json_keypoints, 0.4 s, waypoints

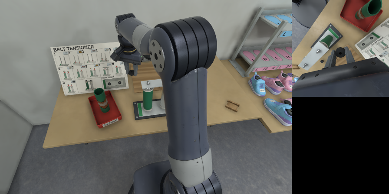R 547 137 268, 0 -1 -100, 45 89 -1, 30. Base. Head -8 51. Camera 17 144 729, 62 -9 -78, -14 -99 0
{"arm": {"points": [547.0, 138.3, 388.0, 536.2, 115.0, 268.2, 558.6, 159.2, 267.8]}, "base": [0.0, 0.0, 0.000], "head": [-0.140, 0.890]}

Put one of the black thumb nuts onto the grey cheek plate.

{"arm": {"points": [504.4, 71.2, 392.2, 499.8, 51.2, 272.3, 508.4, 89.9, 272.1]}, "base": [0.0, 0.1, 0.000], "head": [-0.142, 0.889]}
